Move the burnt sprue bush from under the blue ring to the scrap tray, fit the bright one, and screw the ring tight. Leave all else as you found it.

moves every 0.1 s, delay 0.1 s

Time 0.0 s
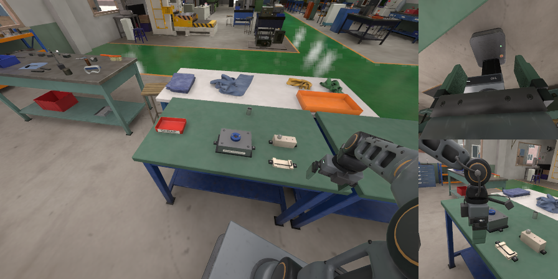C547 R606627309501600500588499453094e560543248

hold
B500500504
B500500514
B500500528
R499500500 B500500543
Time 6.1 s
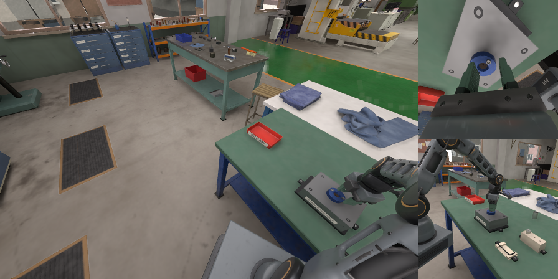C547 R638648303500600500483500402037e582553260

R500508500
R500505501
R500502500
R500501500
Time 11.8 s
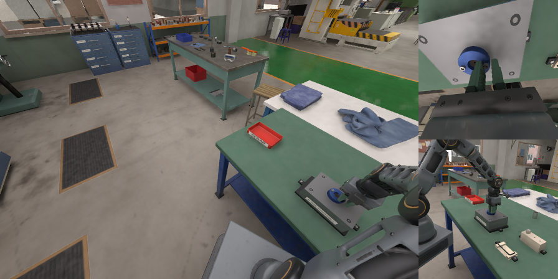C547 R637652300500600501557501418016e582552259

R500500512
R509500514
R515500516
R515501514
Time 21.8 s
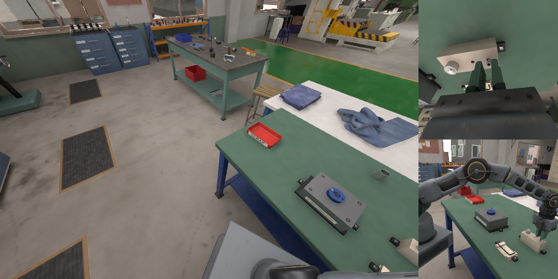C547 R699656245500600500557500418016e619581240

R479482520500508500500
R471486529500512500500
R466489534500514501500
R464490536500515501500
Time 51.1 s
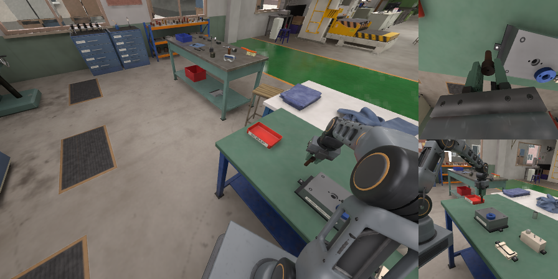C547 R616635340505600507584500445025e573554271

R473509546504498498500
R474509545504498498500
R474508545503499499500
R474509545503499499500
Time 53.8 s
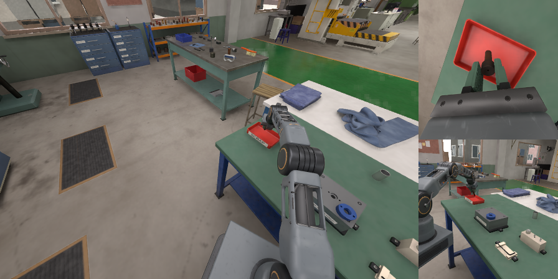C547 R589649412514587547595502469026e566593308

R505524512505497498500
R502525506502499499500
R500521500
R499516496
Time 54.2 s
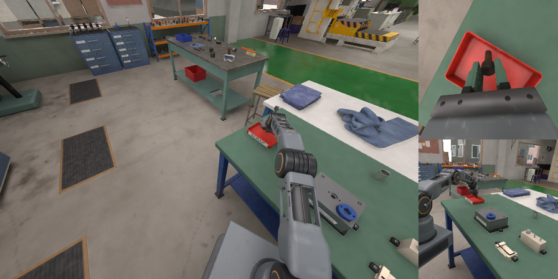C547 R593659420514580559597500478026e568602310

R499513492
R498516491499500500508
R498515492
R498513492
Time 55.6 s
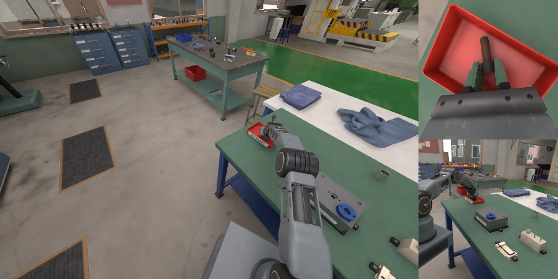C547 R592670416514579559598500478027e568600310

hold
hold
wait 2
R500494499
R499486498
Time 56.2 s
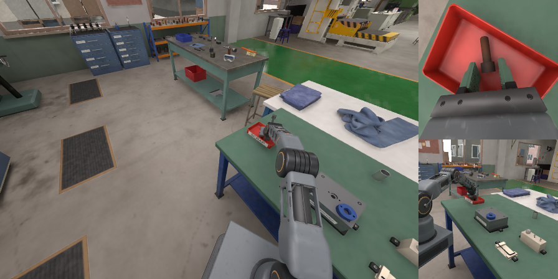C547 R592670416514580559598500478039e568600310

R499473497
R499465495
R501460492499501501500
R503461489499502501500
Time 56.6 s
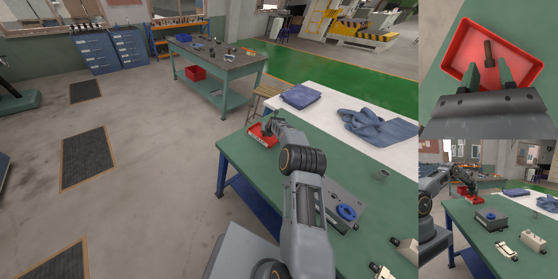C547 R592660414514579559598500478039e567592307

R510468481498503502500
R517475471496505503500
R523481463494507504500
R527486458493508505500
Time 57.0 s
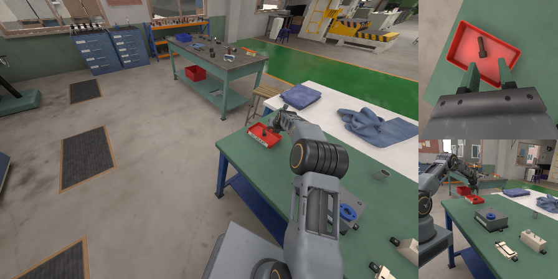C547 R597645404514582555596502472039e568580301

R529490456493508505500
R530493455493508505500
R529496454494508504500
R529499454494507504500
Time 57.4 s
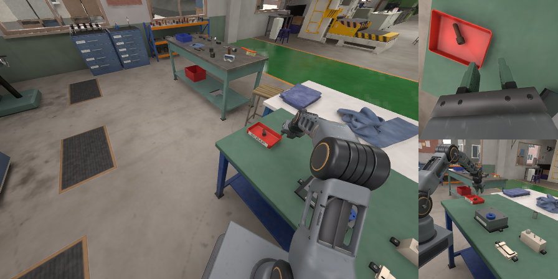C547 R607641387514588546592505462039e572569291

R530500454494506505500
R530500455494506505500
R530500455495506504500
R529501454495506504500
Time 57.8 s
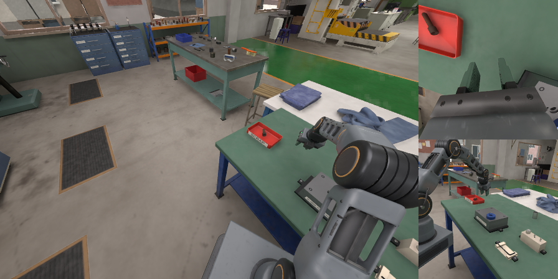C547 R621641365512592537587508451039e576562282

R529501454495507504500
R530500454494507504500
R530500454494506504500
R529501454494506504500
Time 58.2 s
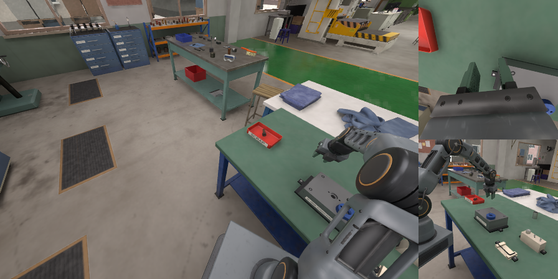C547 R632641348510595530582509444039e581558274

R529500455495507503500
R529500455495507503500
R529501454494506503500
R529501455494506503500
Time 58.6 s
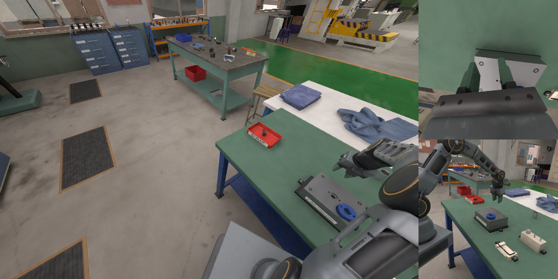C547 R646641326507598521575509434039e585557267

R529500455494507503500
R529500454494507503500
R529500454494507503500
R529501455494507503500
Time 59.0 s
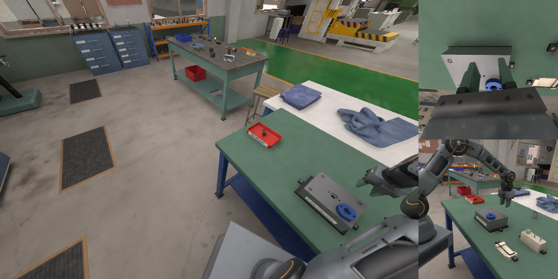C547 R659642306504599512568506427039e591558261

R529501455494506502500
R529501454494506502500
R528502456495506501500
R527505459496505501500
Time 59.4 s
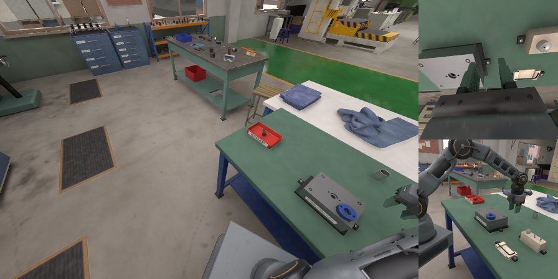C547 R671642287501600503560502420039e598561256

R525510461
R524513463499501500500
R522514466
R520514470
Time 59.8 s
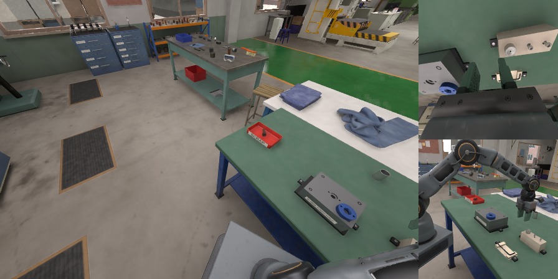C547 R682646271500600501557501418039e605566251

R515511477
R510507484
R504503493
R501501498
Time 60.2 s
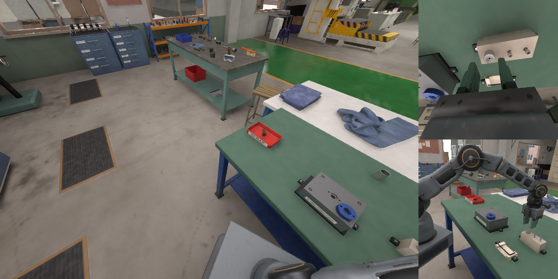C547 R688650262500600500557500418039e610571247

hold
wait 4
R500502500
R500505500
R500510500
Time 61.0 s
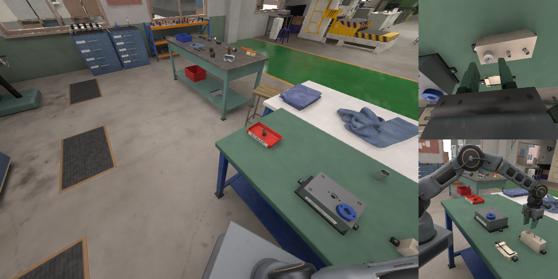C547 R688650262500600500557500418039e611571247

R500513500
R500515500
R500515500
R500512500
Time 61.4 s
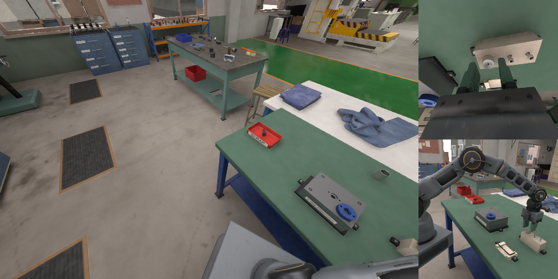C547 R688656262500600500557500418039e612573247

R500507500
hold
R500501500
hold
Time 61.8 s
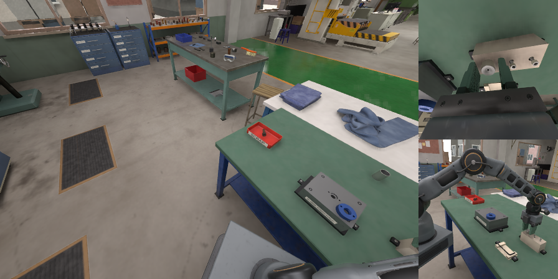C547 R688659262500600500557500418039e613574247

hold
R500500500500500500462
hold
hold
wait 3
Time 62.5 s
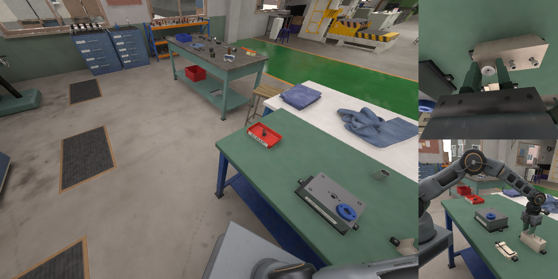C547 R688659262500600500557500418027e613574247

hold
hold
R500494500
R500487500
R500477500
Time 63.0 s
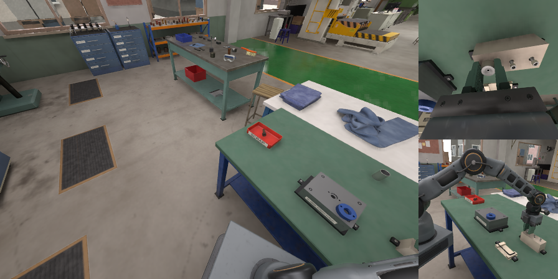C547 R688659262500600500557500418025e613574247

R500470500
R499466501
R496466503500499500500
R488473510500497500500
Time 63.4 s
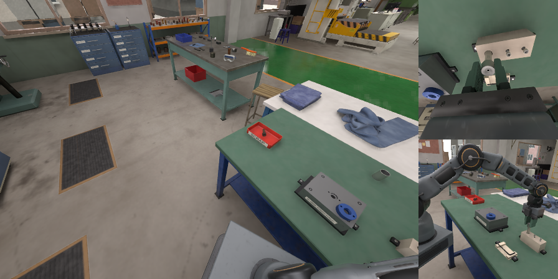C547 R688649262500600500557500418025e610570247

R479482519500496500500
R469490528500494500500
R462496533500492500500
R459499536500491501500
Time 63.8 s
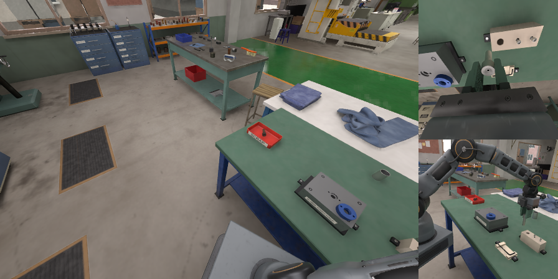C547 R681639267501600500561500421025e602563249

R459499536500492501500
R458499536500492500500
R457499536500491500500
R458499537500491501500
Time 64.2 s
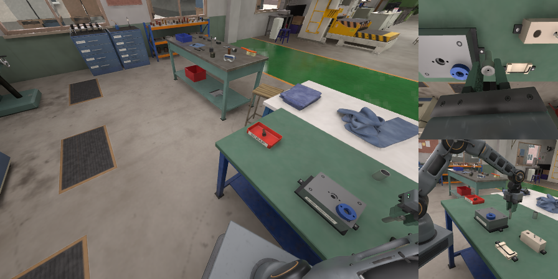C547 R661639284500600500571500430025e591555253

R460500536500492501500
R463501533500493500500
R467502529500494500500
R474505522500496501500
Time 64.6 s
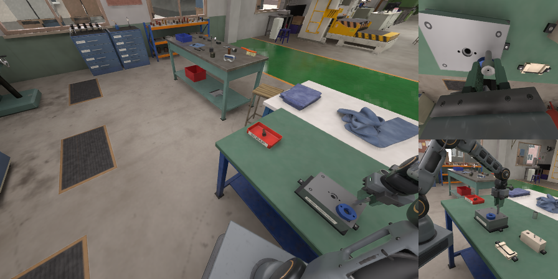C547 R644639299501600500579499439025e582552257

R482507515501498501500
R490506509
R494504505
R498502503
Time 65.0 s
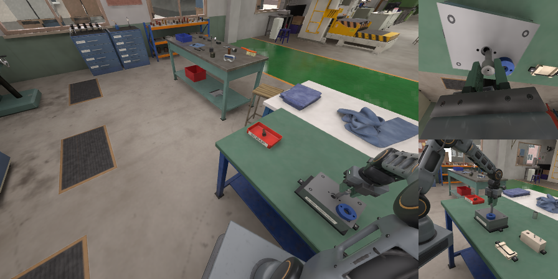C547 R636641306500600500582500442025e579551259

hold
hold
hold
R500501500
R500502500
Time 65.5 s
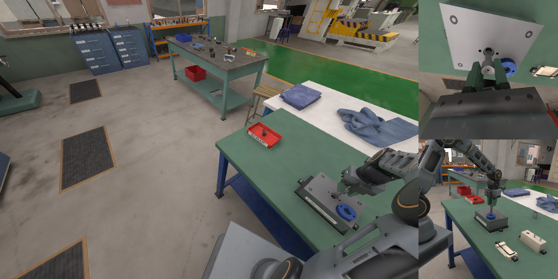C547 R635642307500600500582500442025e579551260

R500505499
R500506499
R499507499
R499507500
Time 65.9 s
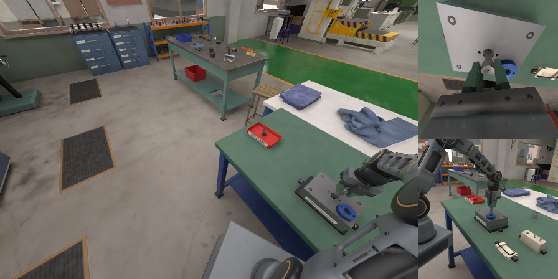C547 R635644307500600500582500442025e580552260

R500505500
R500504500
hold
hold
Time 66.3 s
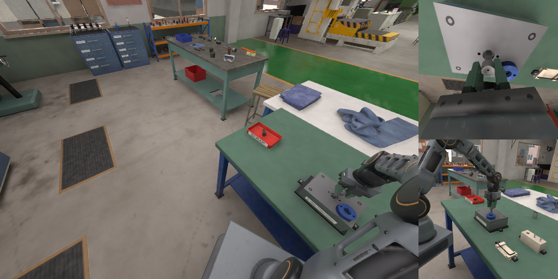C547 R635646307500600500582500442025e581552261

hold
R500505500
R500508500
R500514500
R500519500
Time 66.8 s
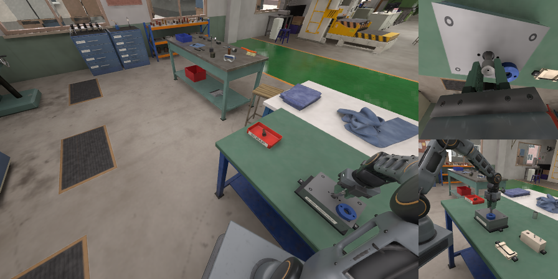C547 R635647307500600500582500442025e581553261

R500521500
R499519500
R499516500
R499514500
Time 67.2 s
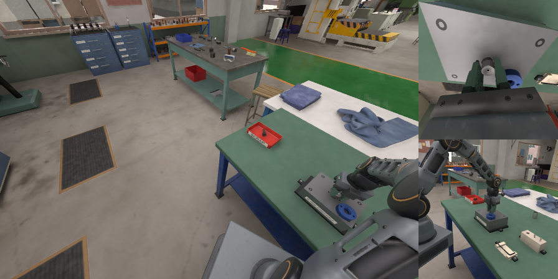C547 R635654307500600500582500442025e584554263

R500512500
R500509500
hold
hold
R500505500500500500510
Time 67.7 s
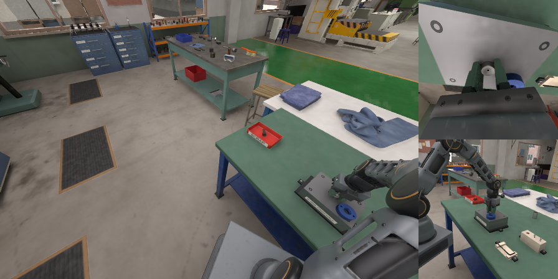C547 R635656307500600500582500443025e585555264

R500503500500500500508
hold
hold
hold
hold
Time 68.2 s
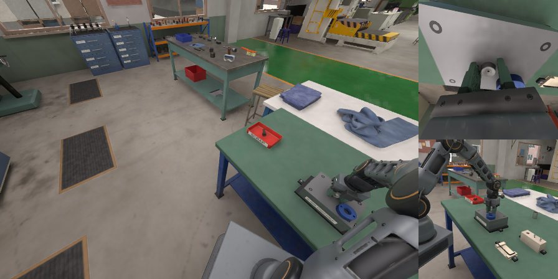C547 R635657307500600500582500443033e585555264

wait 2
R500496500500500500539
R500492500
R500485500
R500480498500501500500
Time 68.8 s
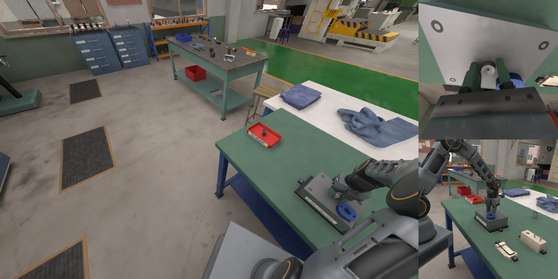C547 R635655307500600500582500443033e584555264

R500480491500505500500
R500485483500511500500
R500491472500517500500
R500496466499520500500
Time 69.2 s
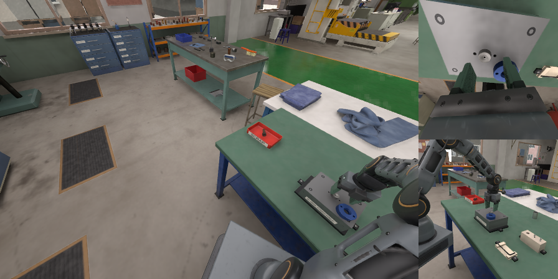C547 R635648303500600500577500436060e580552259

R500499470499518500500
R500501480500513500500
R500501490500507500500
hold
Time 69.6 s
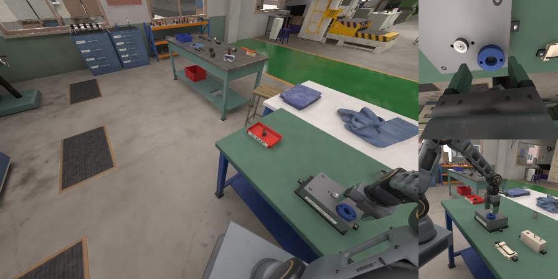C547 R635647292500600500560500420072e578549254

hold
hold
R500500497
R500500495
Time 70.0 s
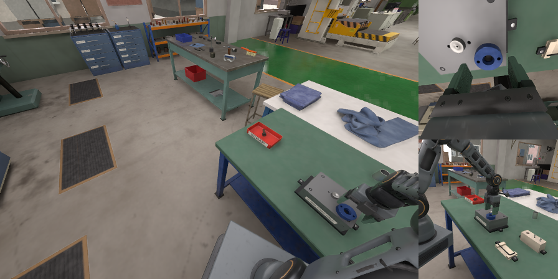C547 R635647290500600500557500418072e577549253

R500500496
hold
hold
R500502500
R500506500
